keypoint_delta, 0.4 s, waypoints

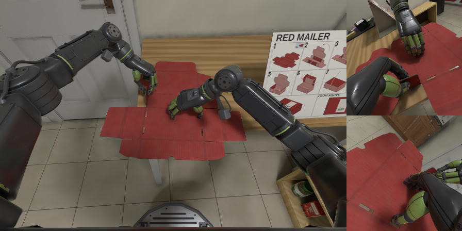R 49 515 370, -1 99 13, -100 -1 0, 85, tips 15 -3 125, 22 99 125, 4 96 125, -12 96 122, -28 97 106. L -105 475 461, 0 97 -25, -100 0 1, 0, tips 16 -42 123, 24 -54 125, 7 -55 124, -10 -43 56, -22 -42 51. Base. Head 0 54. Camera 1332, 0 81 59, 100 0 0

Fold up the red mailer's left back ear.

R499515498494496503526503506t500500500i498491501m500497500r500500500l500501500 L504490453492506562492507563t501483493i497509496m499507497r500500500l500500500 B500500500
